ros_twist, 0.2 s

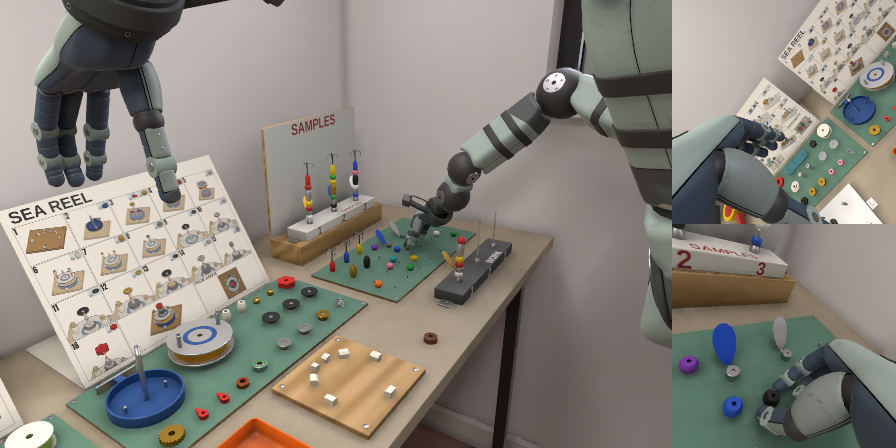R 646 -323 798, 37 22 -90, 51 -86 0, 10, tips 13 23 104, 13 54 106, 6 37 62, -8 34 55. L 434 504 1198, -1 0 -100, -100 0 1, 81, tips 13 10 103, 18 -89 104, 3 -89 105, -11 -90 102. Base. Camera 107 697 1294, 56 -75 -36, -81 -59 -3

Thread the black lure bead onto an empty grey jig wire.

right_twist: {linear: {x: 0.000, y: 0.001, z: -0.002}, angular: {x: 0.00, y: 0.00, z: 0.00}}
right_gripper: {position: 0.004}
right_thumb: {thumb_x: 0.001, thumb_y: 0.008, thumb_z: 0.000}
right_index: {index_x: 0.003, index_y: -0.017, index_z: 0.001}
right_middle: {middle_x: 0.000, middle_y: 0.000, middle_z: 0.000}
right_ring: {ring_x: 0.000, ring_y: 0.000, ring_z: 0.000}
left_twist: {linear: {x: 0.000, y: 0.000, z: 0.000}, angular: {x: 0.00, y: 0.00, z: 0.00}}
left_gripper: {position: 0.081}
left_thumb: {thumb_x: 0.000, thumb_y: 0.000, thumb_z: 0.000}
left_index: {index_x: 0.000, index_y: 0.000, index_z: 0.000}
left_middle: {middle_x: 0.000, middle_y: 0.000, middle_z: 0.000}
left_ring: {ring_x: 0.000, ring_y: 0.000, ring_z: 0.000}
cmd_vel: {linear: {x: 0.000, y: 0.000}, angular: {z: 0.00}}
